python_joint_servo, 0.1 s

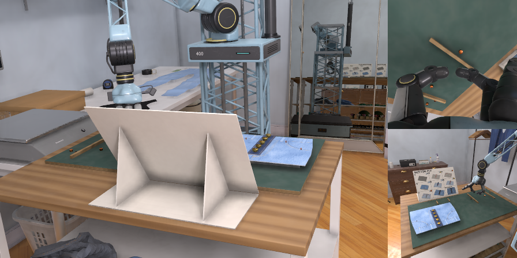R joints 38 57 43 101 -54 38 -3, 757 -65 81, 10 7 -99, 80 59 13, 13, tips 0 -19 157, 30 123 159, 0 17 160, -30 122 159. Torso joints 581. Base. Camera 1952 777 520, -86 -43 -29, -43 90 -7
arm.servo_j([0.663, 0.999, 0.751, 1.766, -0.940, 0.656, -0.054])
arm.gripper.move(0.013)
arm.move_thumb(0.000, -0.019, 0.157)
arm.move_index(0.030, 0.123, 0.159)
arm.move_middle(0.000, 0.017, 0.160)
arm.move_ring(-0.030, 0.122, 0.159)
torso.move(0.581)
base.move(0.000, 0.000, 0.000)

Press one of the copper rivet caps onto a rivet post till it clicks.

arm.servo_j([0.740, 1.026, 0.745, 1.710, -0.916, 0.676, -0.131])
arm.move_thumb(0.000, -0.019, 0.158)
arm.move_index(0.030, 0.125, 0.157)
arm.move_middle(0.000, 0.017, 0.161)
arm.move_ring(-0.030, 0.126, 0.156)
torso.move(0.580)
